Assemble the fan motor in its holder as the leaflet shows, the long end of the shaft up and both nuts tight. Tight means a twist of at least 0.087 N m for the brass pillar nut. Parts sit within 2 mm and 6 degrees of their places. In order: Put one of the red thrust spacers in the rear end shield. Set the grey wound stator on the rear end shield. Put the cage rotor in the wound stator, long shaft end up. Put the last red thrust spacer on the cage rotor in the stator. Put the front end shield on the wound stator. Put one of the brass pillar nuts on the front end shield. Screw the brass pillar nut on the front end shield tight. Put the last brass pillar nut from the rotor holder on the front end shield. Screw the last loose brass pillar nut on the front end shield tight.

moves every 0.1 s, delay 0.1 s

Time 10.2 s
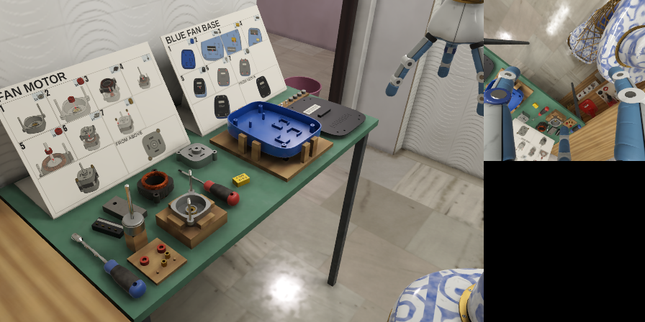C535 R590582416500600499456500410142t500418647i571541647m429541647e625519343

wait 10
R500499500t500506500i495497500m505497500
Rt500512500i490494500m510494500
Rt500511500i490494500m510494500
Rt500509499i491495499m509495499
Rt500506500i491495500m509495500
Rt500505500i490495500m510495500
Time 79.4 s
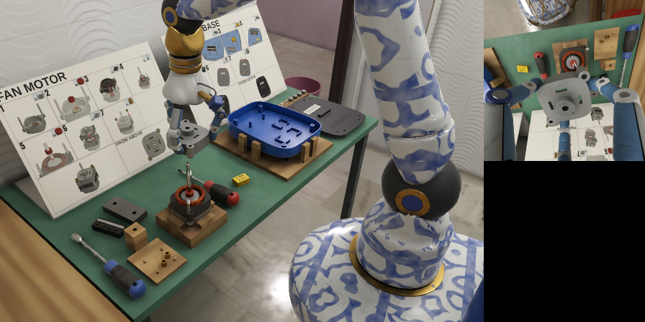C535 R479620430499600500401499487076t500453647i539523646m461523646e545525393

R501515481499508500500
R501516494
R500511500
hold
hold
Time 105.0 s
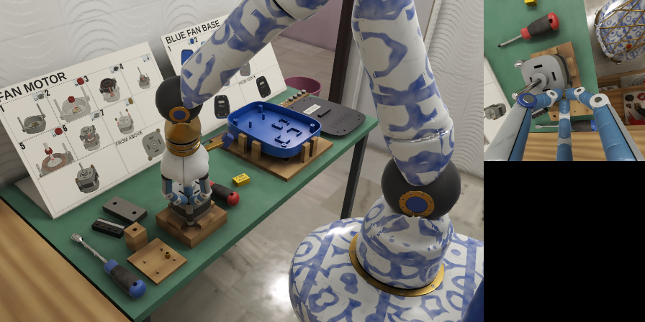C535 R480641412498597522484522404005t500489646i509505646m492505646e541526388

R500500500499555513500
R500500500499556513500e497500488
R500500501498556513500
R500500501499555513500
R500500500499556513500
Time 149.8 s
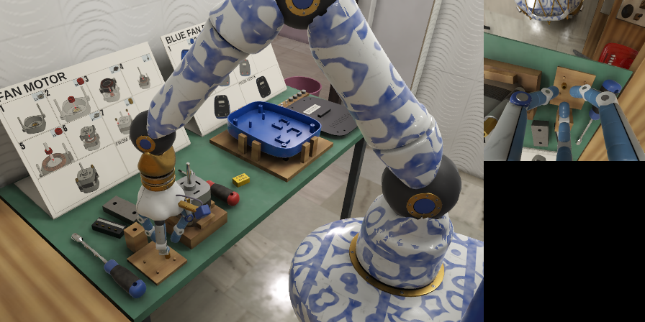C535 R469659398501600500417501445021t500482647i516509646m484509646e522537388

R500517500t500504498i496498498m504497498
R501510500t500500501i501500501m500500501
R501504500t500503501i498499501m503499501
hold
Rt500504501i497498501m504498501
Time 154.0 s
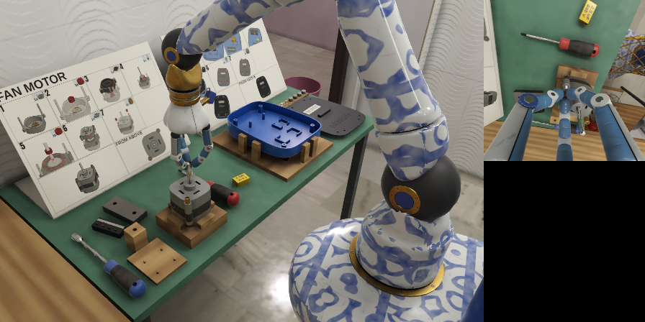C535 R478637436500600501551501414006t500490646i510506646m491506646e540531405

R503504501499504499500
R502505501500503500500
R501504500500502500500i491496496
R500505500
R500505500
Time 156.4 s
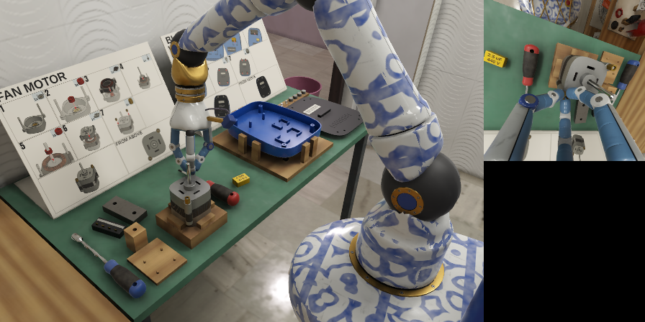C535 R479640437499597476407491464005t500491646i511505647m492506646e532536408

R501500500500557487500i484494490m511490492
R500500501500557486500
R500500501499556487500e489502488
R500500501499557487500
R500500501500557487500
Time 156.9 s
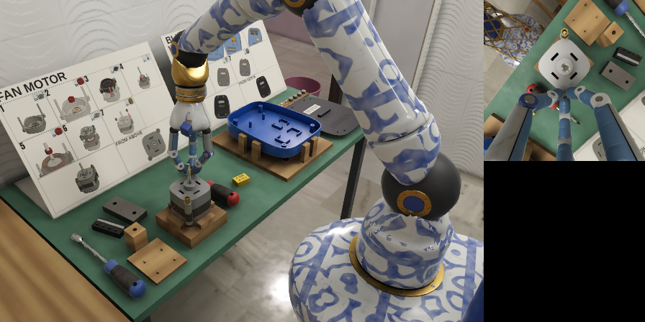C535 R479640437499597477426515566005t500489647i511505646m493505646e527536402

R500500501500556487500
R501500501500556487500i484496492m510492494
R501500501500557487500
R501500501500557487500
R501500501500557487500t501512494i486496493m511493493
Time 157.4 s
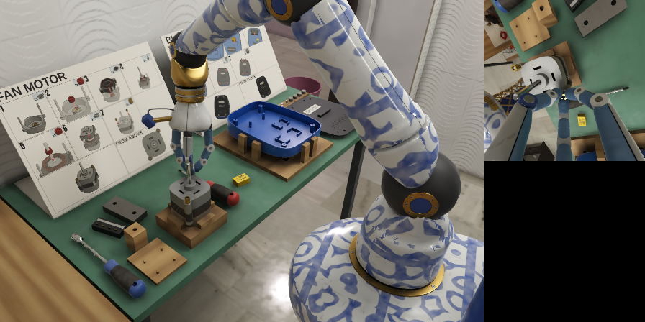C535 R479641437500598478527521594005t500488647i509504645m491503646e523538396

R501500501500557487500
R501500501500556487500i488496494m512494493e487508488
R501500501499557487500
R501500501500553488500t500509496i492497496m510495495
R501499501500532492500t500503499i497499499m504498498
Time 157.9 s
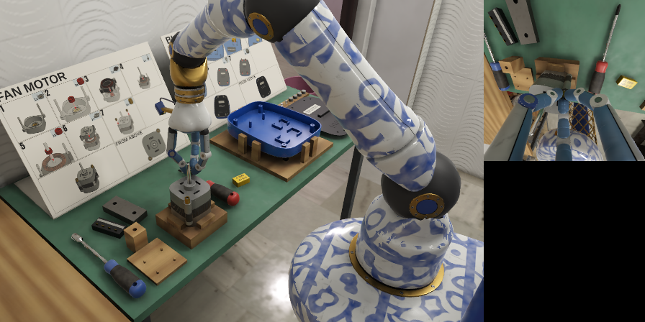C535 R479640437500598478598504520005t500488647i507505645m490504647e517541390

R501499501500507498500t500499500i501500500m500500499
R501498501500479504500t500498500i502500500m500500499
R501496501500457509500t500498500i502501500m500500499
R500496500500448512500t500498499i503501500m499501499
R500497500500447513500t500496499i505503500m496503499
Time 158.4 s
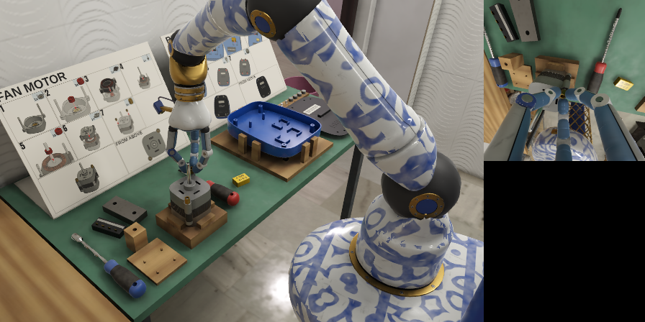C535 R479639437500598478579513560010t500485648i510506645m488504646e520539392

R500499500500447512500i504502501m496504500
R500499500500447512500t500498499i504502501e508496508
R500500500500447512500
R500500500500446512500t500501500i502501501
R500500500500447512500
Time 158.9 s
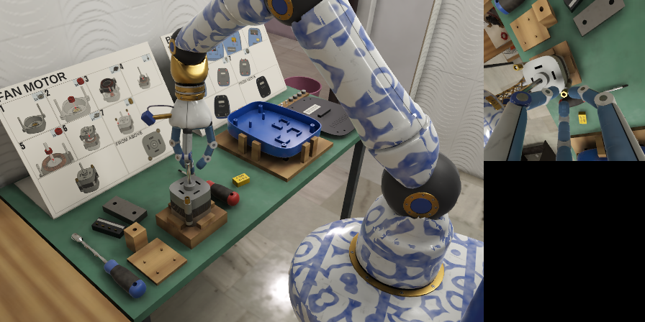C535 R479639437500598478486522597019t500482646i515508646m485508646e525537398

R500500500500447513500
R500499500500447513500
R500499500500447512500
R500500500500447512500
R499500500500447512500
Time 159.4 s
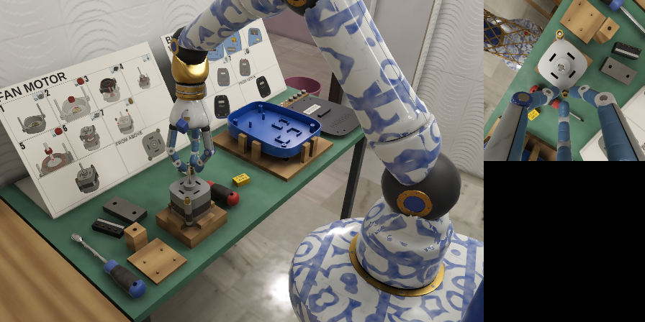C535 R479639437499597477407508537019t500482647i515508647m485508646e530535404

R500499500500447512500
R500500500500447512500
R500501500500447512500e504501507
R500501500500447512500
R500502500500447513500
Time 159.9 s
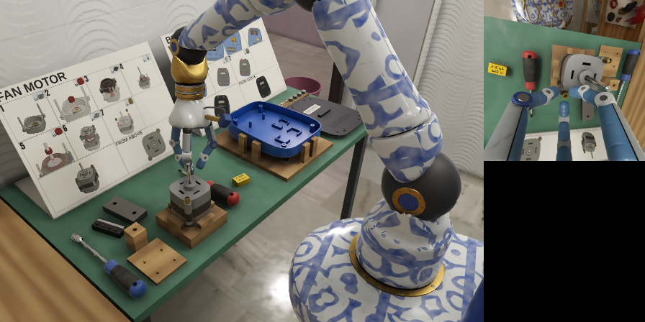C535 R479639437500597476421486441019t500482647i515508647m485508646e533536409

R500503500500450512500t500503500i498499500m502499500
R500503500501469507500t500506500i496498500m504498500
Rm504498500
R500500500500499501500t500506500i495498500m504498500
Rt500506500i495498500m504498500
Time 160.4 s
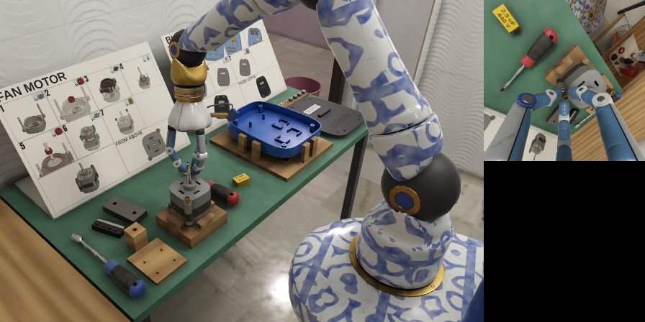C535 R479640437500597476459479411010t500488647i512507647m488506647e535536412

Rt500506500i499500500m504498500
Rt500502499i497498498m503499499
R500500500500504499500t500505496i491495494m507496495
R500501499500523494500t500508495i488493493m510494493
R500501499500542489500
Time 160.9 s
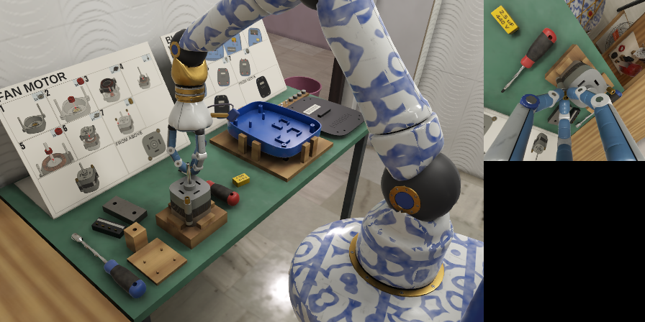C535 R479641437500597476445480418006t500491646i511506647m490506646e534536411

R500500499500551488500
R500500500500554488500t500509495i487494493m510494494
R500500500499554488500t500510494i485493492m511493493
R500500500499553487500t500511494
R500500501499553487500
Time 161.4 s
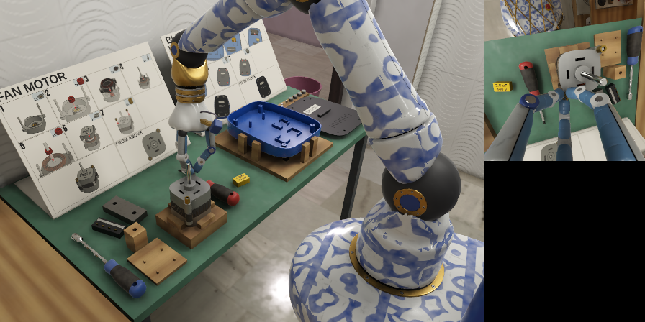C535 R479641437500597476400501503005t500491646i511505647m491506645e530536406

R500500501500554488500
R500500501500553488500i484495491m510493494e491501487
R500500501500553488500
R500500501500553487500
R500500501500554487500
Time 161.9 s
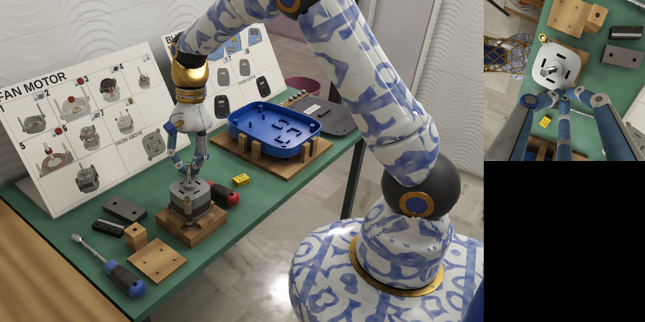C535 R479641436500597477453520586005t500490647i511504646m491505645e526537400

R500500502500554488500
R501500502500554488500i486496493m510494495
R501500502500554488500
R501500502500553488500
R501500501500553487500
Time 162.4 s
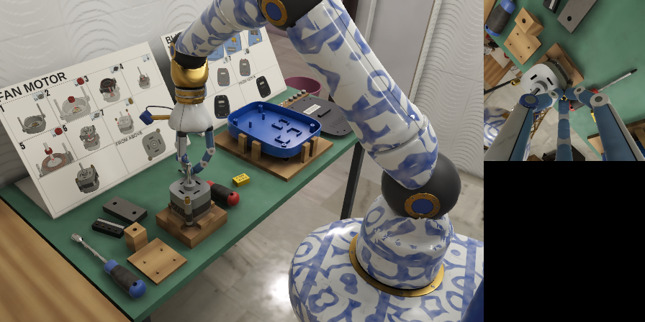C535 R479641437499597478553519582005t500490647i509504645m490504646e521539394

R501500501500553487500
R502500501500553488500e488508487
R502500501500549489500t500510495i491497496m509495495
R502499501500531492500t500503498i497499499m503498498
R502499501500507498500t500499500i501500500m500500499
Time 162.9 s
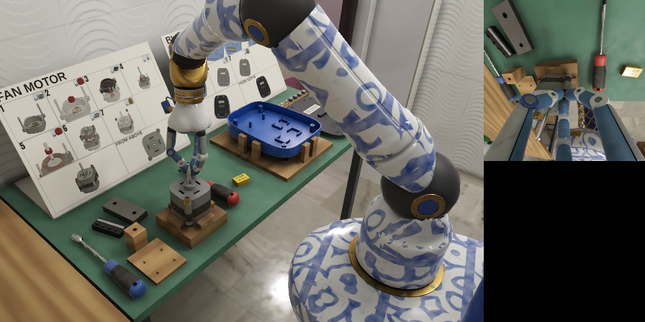C535 R479641437500598478599503511006t500489647i509505645m489504647e516542389

R502498501500479505500t500499500i502501500m500501500
R501496500500457509500t500499500i502501500m499501500
R501496500500448511500t500499500i502501500m499502500
R501497500500446512500t500495499i505503500m496503500
R501499500500446512500m497503500
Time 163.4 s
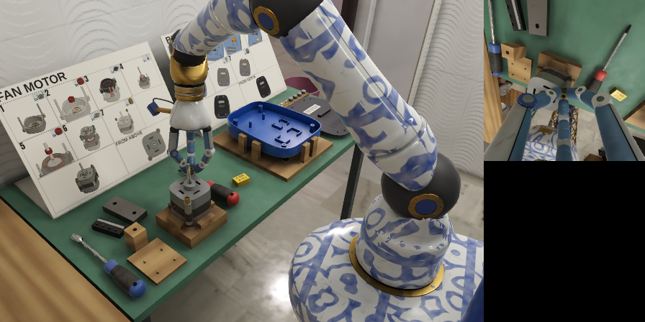C535 R479639437500598478565517575013t500485648i512506646m487506647e521539393

R500499501500447512500t500496499i503502501
R500500500500447512500t500499499
R500500500500447513500
R500500500500447513500
R500499500500447512500e505499508
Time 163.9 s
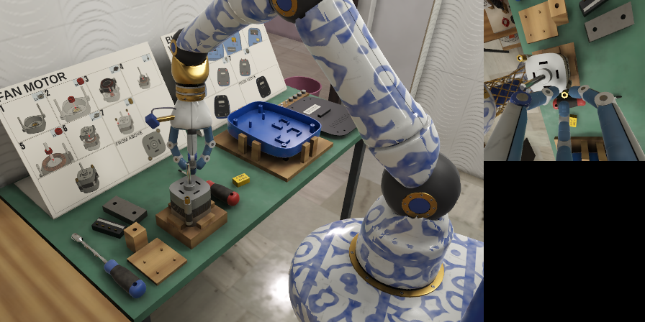C535 R479639437499597477466521592020t500482646i515508647m485508647e526536399

R500499500500446512500i500501500
R500500500500447512500
R500500501500447512500
R500500500500447512500
R500500500500447512500
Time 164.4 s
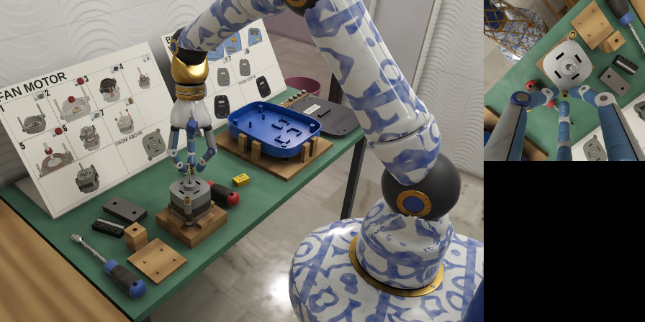C535 R479639437500597476402504517020t500482646i515509647m485508647e530536404

R500500500500447512500
R500500500500447512500
R499501500500447513500
R499503500500447513500
R500503500501450512500t500502500i498498500m503499500
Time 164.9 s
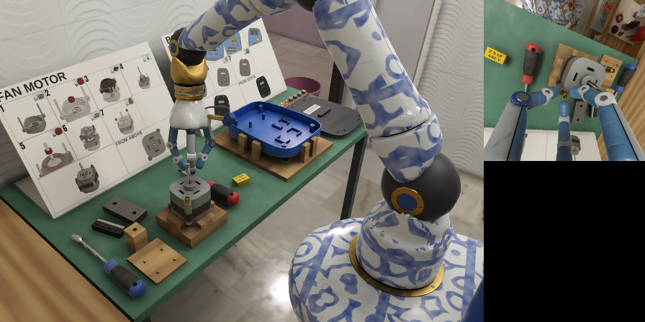C535 R479640437500597476435482426020t500482646i515509647m485508647e534536410

R500502500501469507500t500504500i496497500m505498500
R500501499500490502500
R500501499t500504501i496497500m505497500
Rt500504501i495497500m505497500
Rt500505500m501499500
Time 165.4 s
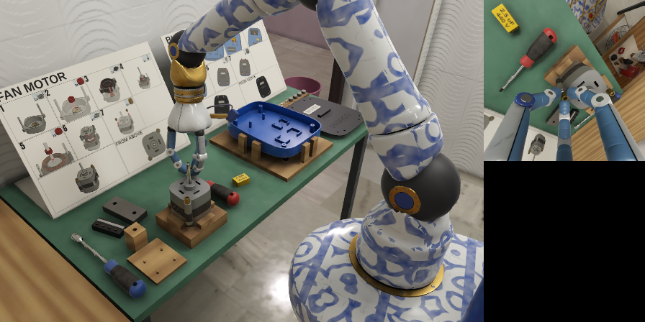C535 R479641437501597477459479411009t500487647i511506647m490506648e535536412

Rt500506499i500500499
R500500501500504499500t500503498i496498497m505497497
R500500501500523495500t500506496i490495494m511494494
R500499500500543490500t500507496i487493493m513492493
R500499501500551488500i487493493e491499488
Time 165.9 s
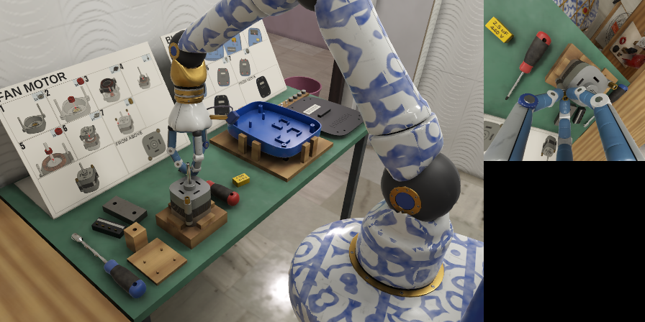C535 R479641437501597477430484430006t500490646i510505647m491506647e533536410

R500499501500553488500t500508496i486493492m513491492
R501499501500553488500t500509495i483493491m514491492
R501499501499553488500t500510494i482493490m514491491
R501500501499554487500t500510495
R501500501500553487500i483494491
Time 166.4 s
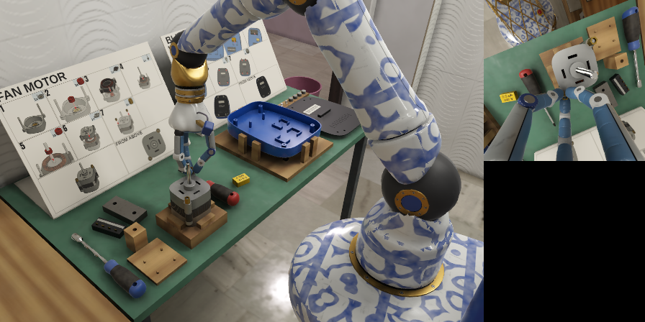C535 R479641437500597476403506524005t500490646i511504647m493506646e529536404

R500499500500553488500m512491492
R501499500500554488500
R501500501500553488500t500511494i482495490
R500500501499553488500
R500499501499553488500e489504488
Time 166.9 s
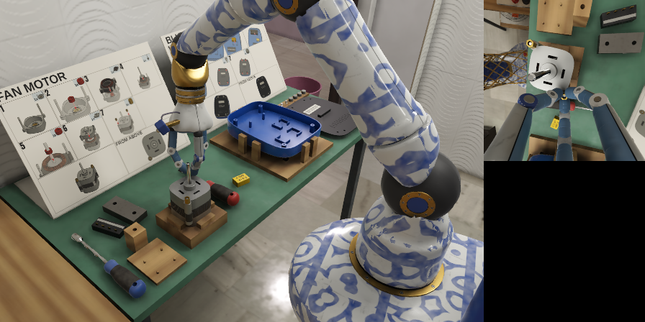C535 R479641437499597477472522594005t500489647i510504646m492505646e525537399

R501499501500553487500
R501499500500553487500
R501499501500553488500i484496492m512492493
R501499501500553488500
R500499500500554488500
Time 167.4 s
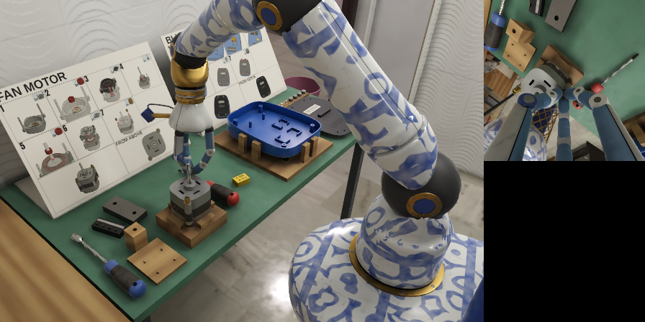C535 R479641437499598478569516570005t500488647i508504646m491504647e520540393

R501500500500553487500t501513493i486495493m514493491
R501500500500549488500t500510495i490496495m512495493
R500499501500531493500t500503499i497498499m504498498
R501498501500507499500t500499500i501500500m500500499
R501497500500479505500t500498500m500500499
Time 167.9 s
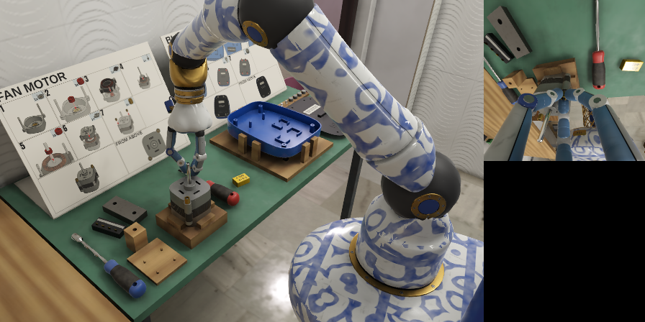C535 R479641437500598478599503512007t500488647i508505646m488505648e516542389

R501496500500457509500t500498500i502501500m499500500e508495507
R500496500500447512500t500498500i502501500m499501500e509494509
R500497500500446512500t500495500i505503500m494504500
R501499500500447512500t500496499i506503500m496504499
R500500500500446512500t500498499i504502500
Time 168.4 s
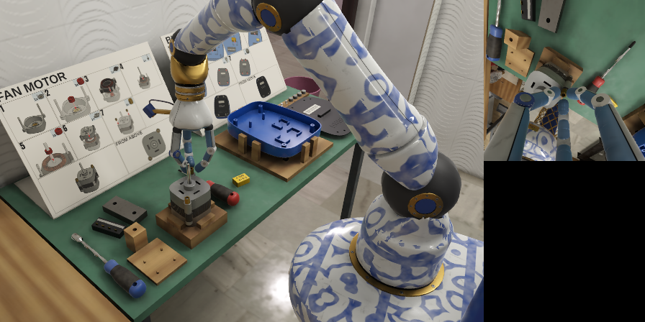C535 R479639437500598478548520586018t500482647i513508646m485507647e521538394

R500500500500446513500
R500499500500447513500m500501500
R500499500500447512500i501500500
R500500500500447512500
R499500500500447512500
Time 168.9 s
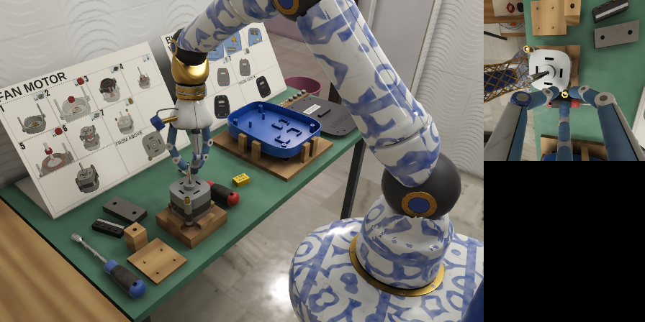C535 R479639437499597477447519583020t500482646i515509646m484509647e527536400

R500499500500447512500
R500499500500447512500e505500507
R500500500500447512500
R500500500500447512500
R500500500500447512500
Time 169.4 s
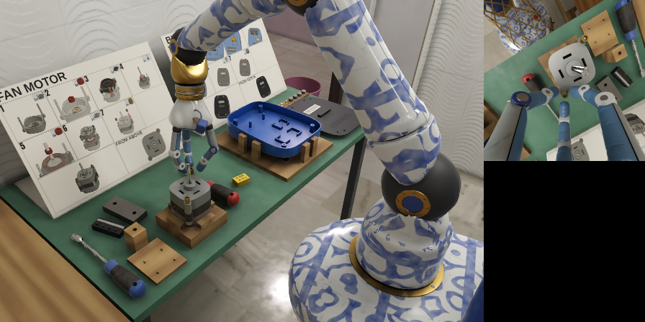C535 R479639437500597476400499497020t500482646i515509646m484509647e530536405

R500501500500447513500
R499501500500447513500
R500502500501447512500
R500503500501450511500t500502500i498499500m503498500
R500503500500469507500t500504500i496498500m504497500
